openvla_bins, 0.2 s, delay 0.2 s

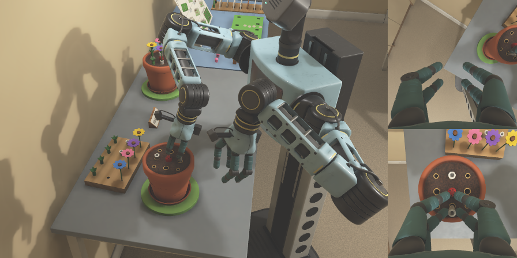R -60 65 1249, -27 72 64, 17 -62 76, 6, tips 18 -11 130, 19 10 129, -19 13 131, -19 -15 131. L 85 104 1000, -25 80 54, -34 -60 73, 35, tips 19 26 131, 19 -26 131, -19 -26 131, -19 26 131. Base. Camera 1038, 0 -78 -63

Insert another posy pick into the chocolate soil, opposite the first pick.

128 133 132 128 128 128 13 128 128 128 128 128 128 128 128 128 128 128 128 128 128 128 128 128 128 82 128 128 128 128 128 128 128 128 128 128 128 128 128 128 128
